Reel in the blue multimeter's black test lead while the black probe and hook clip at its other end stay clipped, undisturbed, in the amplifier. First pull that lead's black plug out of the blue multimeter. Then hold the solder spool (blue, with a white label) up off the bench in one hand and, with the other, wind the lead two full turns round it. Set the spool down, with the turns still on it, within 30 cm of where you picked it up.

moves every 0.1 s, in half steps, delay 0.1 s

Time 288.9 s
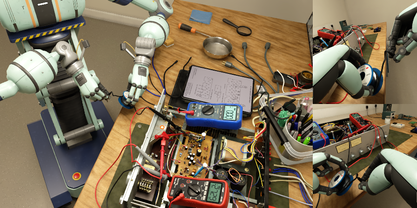C549 R465693425555582517531500405000t516538624i516554625m507545563r490543556e375654383 L484702430469591472481523595037t515480623i524427625m505429625r490457556e514675548

R509532494500504500500 L506514493512500471500
R510534494500504500500 L505516491512500470500
R514536492499502503500e508490499 L506518489512500470500
R517536489499502503500e516474496 L508518488512500471500
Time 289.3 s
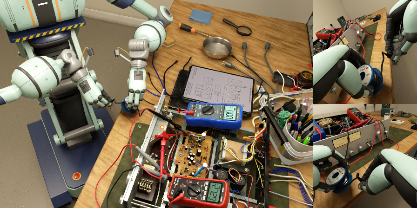C549 R467699424554582516529500404000t516538624i516554625m507545563r490543556e375657384 L486705428488597480485518597037t515480623i524427625m505429625r490457556e514679542

R521536487498504501500e518476497 L511520485512500471500
R520536486e518486502 L512520482512500471500
R516528487e511490500 L509516484509500479500
R512518491501502502500 L506508487506500487500
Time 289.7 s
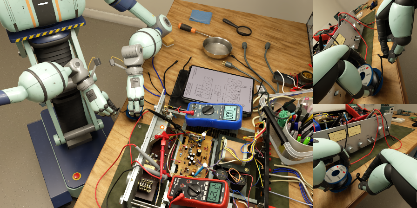C549 R473708420554583514527499404000t516538624i516554625m507545563r490543556e381653384 L489711424509599489489512599037t515480623i524427625m505429625r490457556e512685530

R505506496 L502502495
R500502500t504533483
R499498503
hold
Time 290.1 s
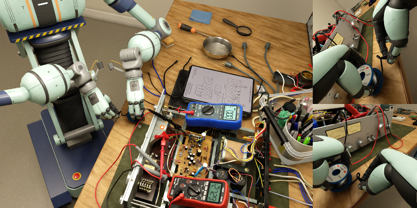C549 R473709419554583514526500403000t516538624i516554625m507545563r490543556e381653384 L490712423512599490489511599037t516480623i524427625m505429625r490457556e512685528

R499498503
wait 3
R498500501
hold
R499498503
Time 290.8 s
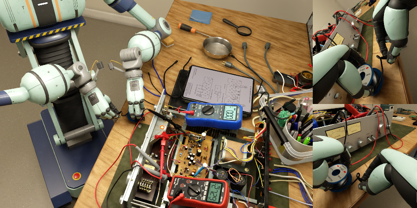C549 R474709418554583514526500403000t516538624i516554625m507545563r490543556e381653384 L490712423512599490489511599037t516480623i524427625m505429625r490457556e512685528

hold
R498498501 L498496501
R497498497 L499496496
R495498493 L497498493
R496498491 L494498491
R496500491 L494496491
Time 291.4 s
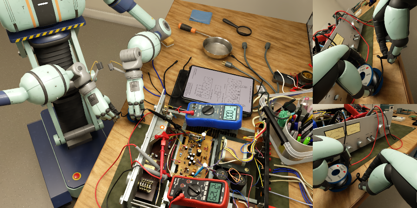C549 R473709417554583514526500403000t516538624i516554625m507545563r490543556e380652384 L490712422512599490489511599037t516480623i524427625m505429625r490457556e512686527

R494500491 L494496491
R494500491 L494498491
R495498493 L496498491
R495498493 L496498491
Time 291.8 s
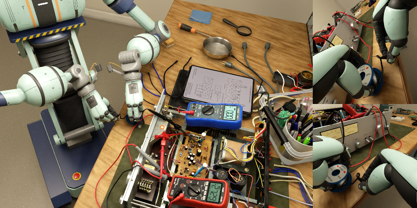C549 R473709414554583514526500403000t516538624i516554625m507545563r490543556e378651383 L489712419512599490489511599037t516480623i524427625m505429625r490457556e511688523

R495500493 L495498493
R496500491 L495498493
R496500491 L494498491
R494500491 L494498491
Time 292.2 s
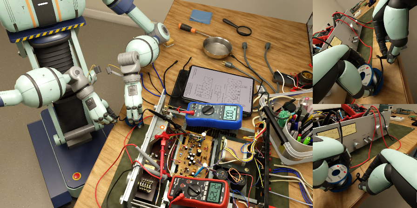C549 R472709413554583514526500403000t516538624i516554625m507545563r490543556e377651382 L488712417512599490489511599037t516480623i524427625m505429625r490457556e510688521

R494500491 L496498491
R495500493 L497498493
R495500493 L495500493
R494500491 L495500493
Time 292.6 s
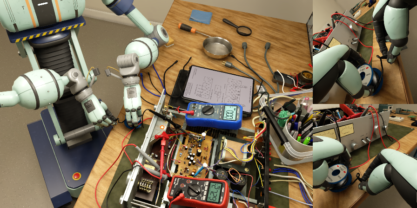C549 R471710410554583514526500403000t516538624i516554625m507545563r490543556e375651382 L488712415512599490489511599037t516480623i524427625m505429625r490457556e509689519

R496500491 L494500491
R496500491 L494500491
R496502495 L496500495
R497504499e501492497 L497502499
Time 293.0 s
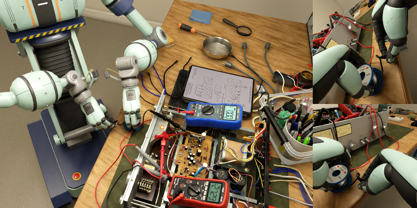C549 R471710407554583514526500403000t516538624i516554625m507545563r490543556e373650381 L487713412512599490489511599037t516480623i524427625m505429625r490457556e508690516

R499506503e507486497 L499506503
R499504503e508486499 L499508503
R497506503e506490500 L501506502
R499498503e497500499 L499496503
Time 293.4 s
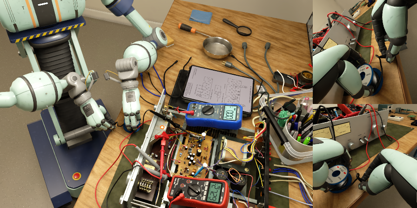C549 R470712407554583514526500403000t516538624i516554625m507545563r490543556e374647380 L487715412512599490489511599037t516480623i524427625m505429625r490457556e507691517

hold
hold
hold
hold
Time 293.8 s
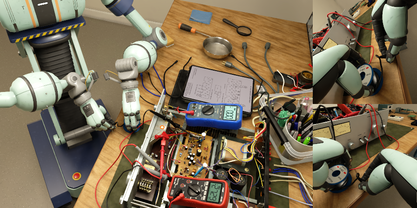C549 R470712407554583514526500403000t516538624i516554625m507545563r490543556e374648381 L487715412512599490489511599037t516480623i524427625m505429625r490457556e507691517

hold
L499498503m501511496
Lt501481497i498509499m501507498r500500501
L501498502t500498501i499496501m501494500r500501505
Lt499514502i500485501m500483501r500503507
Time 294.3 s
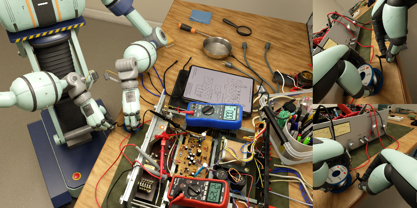C549 R470712407554583514526500403000t516538624i516554625m507545563r490543556e374648381 L487715412512599490489511599037t516480623i524427625m506429625r490457556e507691517

Lt499518500i500483500m500481500r500501506
Lt499520499i500485499m500483500r500501506
Lt499517498i500493499m500493499
Lt499513499i500499500m500498500
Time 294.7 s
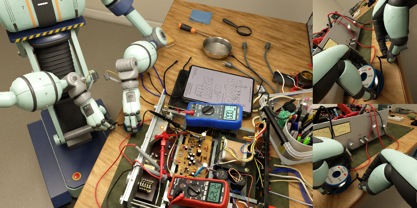C549 R470712407554583514526500403000t516538624i516554625m507545563r490543556e374648381 L487715412512599490489511599068t516492625i524410626m506410625r490459563e508691517

Lt499510499m500501500
hold
Lt499504499
Lt499502499
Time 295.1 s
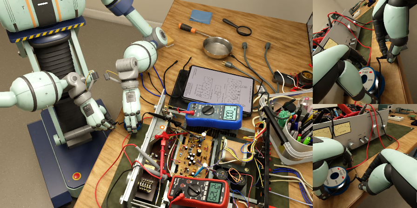C549 R470712407554583514526500403000t515538624i516554625m507545563r490543556e374648381 L487715412512599490489511599080t515503624i524409626m506408625r490460566e508691517

Lt499501499
Lt499500500
Lt499499500
Rt504533482i506473485 Lt499498500
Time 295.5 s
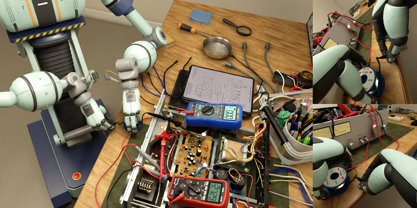C549 R470712407554583514526500403000t515538624i516554625m507545563r490543556e374648381 L487715412512599490489511599079t515502623i524409626m506408625r490460566e508691517

hold
Lt500497501
Lt501497501
L499494503
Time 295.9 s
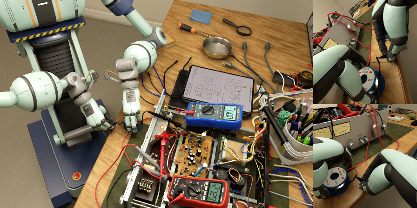C549 R470712407554583514526500403000t515539624i516555625m507545563r490543556e374648381 L487715412512599490489511599077t514500624i524409626m506408625r490460566e508691517

L499490503
L498480501
L496470501
L497462503
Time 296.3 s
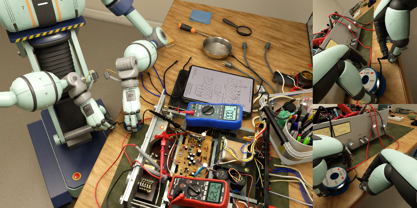C549 R470712407554583514526500403000t514539623i516555625m507545563r490543556e374648381 L487713412512599490489511599075t515498624i524409626m506408625r490460566e508690516

L499454503
L499450503
L496450501
L498458501
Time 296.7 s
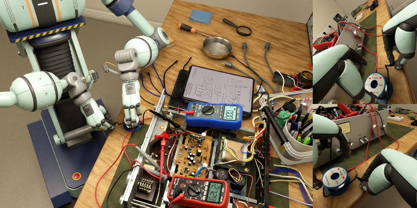C549 R470712407554583514526500403000t514539623i516555625m507545563r490543556e374648381 L487702412512599490489511599075t515498625i524409626m506408625r490460566e511688511

L499464503
L499478503
L499490503
hold
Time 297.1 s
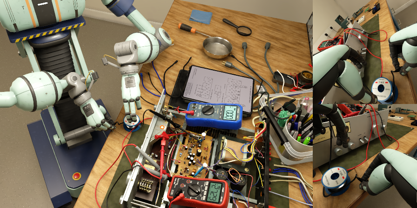C549 R470712407554583514526500403000t514539623i516555625m507545563r490543556e374648381 L487696412512599490489511599075t515498625i524409626m506408625r490460566e512686508

Rt507532483i506471485
Lm500501500
L499490503498498501500t500496500i500503500m500504500
L499480503499498503500t500493500i500507500m500508500
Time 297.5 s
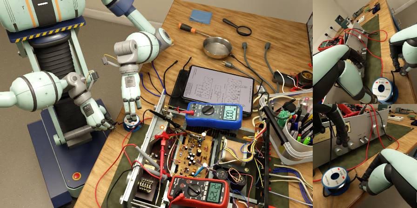C549 R470712407554583514526500403000t515539623i516555625m507545563r490543556e374648381 L487695412512599490488511599073t515497625i524409626m506410625r490460566e512686509

R502498499 L500468504497498503500t500490500i500510500m500510500
R504498494 L500460504494498507500t500489500i500511500m500511500
R508500488 L500454506492496507500t500489500i500511500m500511500
R512502482 L500448506492496507500t500490500i500505500m500505500
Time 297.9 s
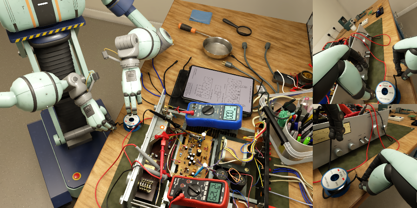C549 R471712406554583514526500403000t515539623i516555625m507545563r490543556e374648381 L487689413508599487486514598052t515487625i524420626m506420625r490460566e513685507

R515504479 L503446507491496510500t500498500i500505500m500505500
R516504481 L509448507490494513500t500498500i500504500m500503500
R517504483 L514450509488492513500t500498500i500503500m500502500
R518504486 L520454512486492514500t500501500
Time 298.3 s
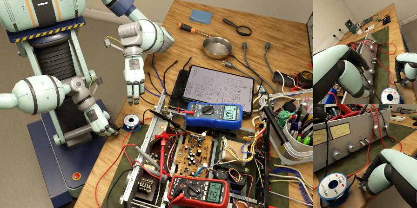C549 R476713401554583514526500403000t515539623i516555625m507545563r490543556e375648381 L489676414500598479480520596039t515481625i524427626m506427625r490460566e515683507

R515502490 L522462511485492517500t500498500m500501500
R512502491 L522466511487492516500
R507502495 L516472509488494513500
L511478506491496510500
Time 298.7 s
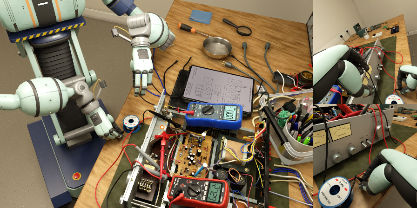C549 R478714399554583514526500403000t515539623i516555625m507545563r490543556e376648381 L493669415492595470473526593037t515480625i524427626m506428625r490460566e515683510

L507486506496496506500
hold
hold
R498498501
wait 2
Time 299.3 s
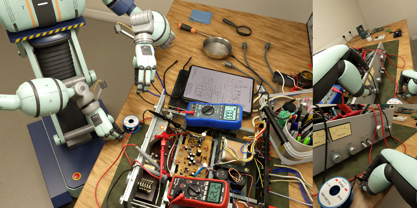C549 R479714399554583514526500403000t515539623i516555625m507545563r490543556e377648381 L494667415489594468470528591037t515479625i524427626m506428625r490460566e515683512

R499500503
R499504503
R499506503
R499508503
R499508503
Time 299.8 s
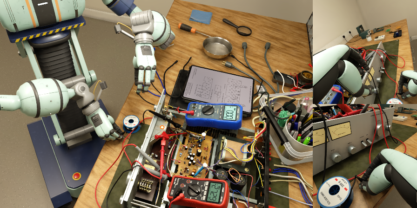C549 R479715399554583514526500403000t515539623i516555625m507545563r490543556e377649382 L494667415489594468470528591037t515479625i524427626m506428625r490460566e515683512

R498496501
R496496501
hold
hold
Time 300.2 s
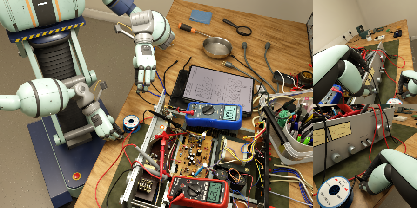C549 R479715399554583514526500403000t515539623i516555625m507545563r490543556e377648381 L494667415489594468470528591037t515479625i524427626m506428625r490460566e515683512

hold
hold
Rt505523490i504479491
Rt501507498i501494498
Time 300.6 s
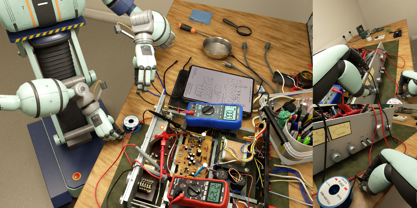C549 R479715399554583514526500403000t515539623i516555625m507545563r490543556e377648381 L494667415489594468470528591037t515479625i524427626m506428625r490460566e515683512

Rt500499500i500501500
hold
Ri500501500
Rt501500500i500501500
